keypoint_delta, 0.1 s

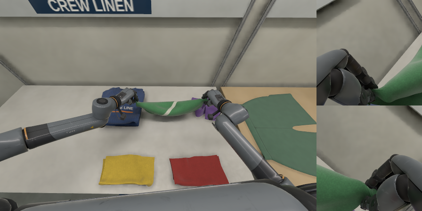R 272 527 448, -8 88 47, -14 -47 87, 4, tips 15 35 124, 24 56 125, 6 54 126, -13 48 121. L -133 527 449, 23 89 39, -44 46 -77, 0, tips 12 -40 123, 24 -51 125, 6 -55 126, -13 -47 121. Base. Head -5 52. Camera 1536, 0 79 61, 100 0 0

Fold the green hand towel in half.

R499514480502498502503503494t508542477i498474487m500484492r501495497 L502514480498500498498501498t510460477i498526486m500516492r499499500 B500500500
